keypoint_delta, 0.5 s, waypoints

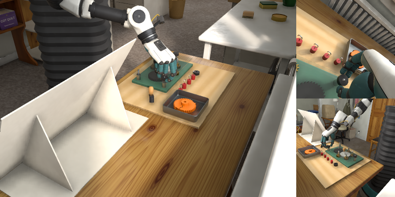R 61 487 871, 0 100 0, 77 0 -63, 24, tips 15 27 124, 24 67 125, 6 66 126, -9 41 66, -21 39 60. Base. Camera 550, 0 56 83, 100 -1 0

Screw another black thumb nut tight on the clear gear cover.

R501501500530499495470499507t503527490i498485496m499485494r499500498l500500498 B500500500
